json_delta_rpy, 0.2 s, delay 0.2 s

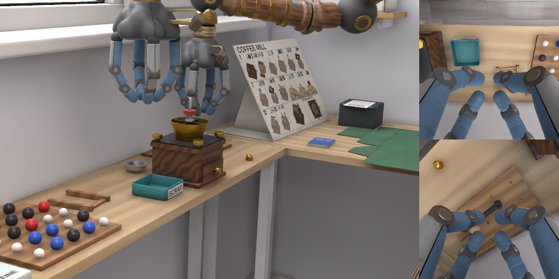R 604 -138 128, 1 0 -100, 100 -2 1, 28, tips 0 -23 179, 24 0 179, 0 24 179, -25 0 179. L 573 281 229, 0 1 -100, -62 79 1, 25, tips 0 22 179, 22 0 179, 0 -22 179, -22 0 179. Camera 7 1529 461, 32 -92 -23, -94 -33 4

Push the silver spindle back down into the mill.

{"right": {"position": {"x": -8.5, "y": 38.4, "z": 19.7}, "rotation": {"roll": -0.1, "pitch": 0.1, "yaw": 6.4}, "grip": 0.13, "thumb": {"thumb_x": 0.0, "thumb_y": -3.0, "thumb_z": 2.3}, "index": {"index_x": 4.5, "index_y": 0.0, "index_z": 2.9}, "middle": {"middle_x": 0.0, "middle_y": 5.8, "middle_z": 3.7}, "ring": {"ring_x": -4.0, "ring_y": 0.0, "ring_z": 2.4}}}
